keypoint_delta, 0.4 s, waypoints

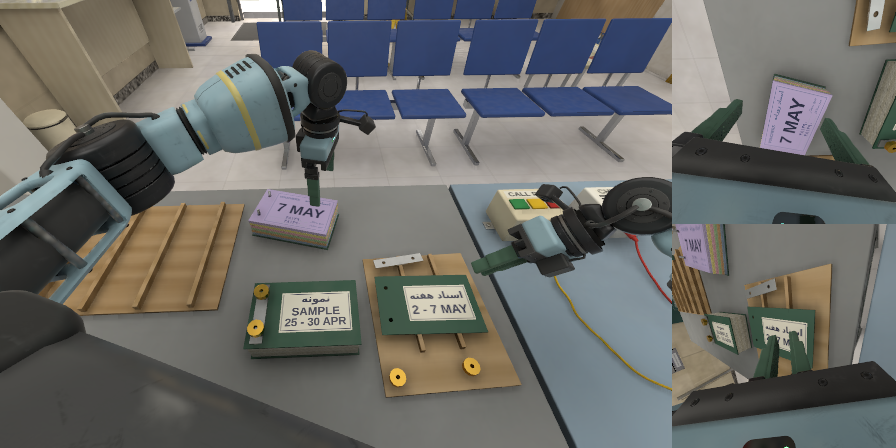R 258 409 266, -61 79 9, 79 59 19, 16. L -29 383 466, -1 100 0, -22 0 -98, 110. Base. Head 18 48. Camera 506, 0 74 67, 100 0 0

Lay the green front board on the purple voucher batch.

R549548477475469481467479468 L500500500 B500500500
